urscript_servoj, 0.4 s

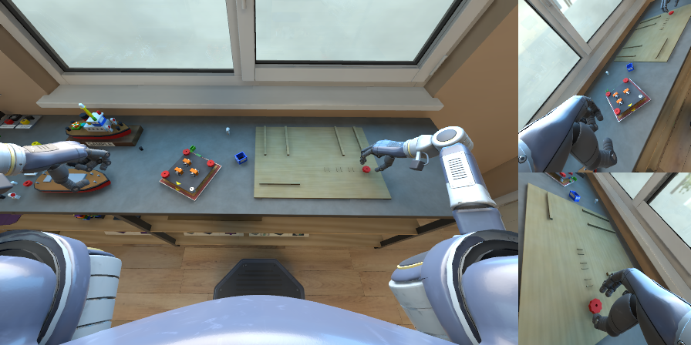R joints 71 59 -68 60 86 -74 -67, 508 -439 52, 0 0 -100, 71 70 0, 40, tips 15 20 124, 24 74 125, 6 74 125, -10 40 66, -21 39 59. L joints 102 64 -59 106 92 -94 -31, 344 420 232, 0 -1 -100, -88 48 0, 21, tips 17 -22 107, 17 -72 108, 6 -43 74, -10 -40 66, -21 -39 60. Torso joints 565. Base. Head 0 57. Camera 102 0 632, 54 0 -84, 0 -100 0
servoj([1.2324, 1.0259, -1.1843, 1.0393, 1.5016, -1.2998, -1.1616]) # right
rq_move(149) # right
set_thumb([0.015, 0.020, 0.124]) # right
set_index([0.024, 0.074, 0.125]) # right
set_middle([0.006, 0.074, 0.125]) # right
set_ring([-0.010, 0.040, 0.066]) # right
set_little([-0.021, 0.039, 0.059]) # right
servoj([1.7826, 1.1141, -1.0292, 1.8530, 1.5975, -1.6366, -0.5409]) # left
rq_move(201) # left
set_thumb([0.017, -0.022, 0.107]) # left
set_index([0.017, -0.072, 0.108]) # left
set_middle([0.006, -0.043, 0.074]) # left
set_ring([-0.010, -0.040, 0.066]) # left
set_little([-0.021, -0.039, 0.060]) # left
set_torso([0.565])
set_base([0.000, 0.000, 0.0000])
set_head([-0.0002, 1.0004])

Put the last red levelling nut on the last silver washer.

servoj([1.2182, 0.9937, -1.2035, 0.9866, 1.5033, -1.2574, -1.2179]) # right
rq_move(150) # right
set_middle([0.006, 0.075, 0.125]) # right
set_ring([-0.010, 0.040, 0.065]) # right
servoj([1.7837, 1.1127, -1.0301, 1.8534, 1.5966, -1.6363, -0.5420]) # left
rq_move(200) # left
set_middle([0.006, -0.043, 0.075]) # left
set_ring([-0.010, -0.041, 0.067]) # left
set_little([-0.021, -0.038, 0.059]) # left
set_base([0.000, 0.000, -0.0001])
